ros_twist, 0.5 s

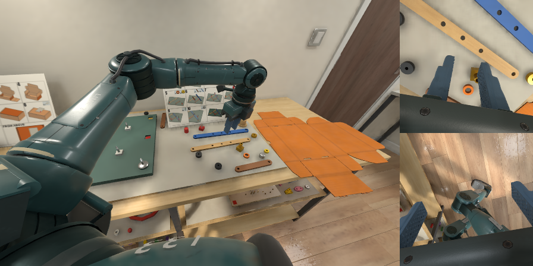R 248 -431 112, 0 0 -100, -84 -55 0, 110. L 538 90 119, 8 16 -98, 86 -50 -1, 32. Base. Camera 108 34 427, 72 31 -63, 40 -92 0

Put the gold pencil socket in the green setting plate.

right_twist: {linear: {x: 0.000, y: 0.000, z: 0.000}, angular: {x: 0.00, y: 0.00, z: 0.00}}
right_gripper: {position: 0.110}
left_twist: {linear: {x: 0.016, y: -0.092, z: -0.100}, angular: {x: 0.00, y: 0.00, z: 0.16}}
left_gripper: {position: 0.032}
cmd_vel: {linear: {x: 0.000, y: 0.000}, angular: {z: 0.000}}
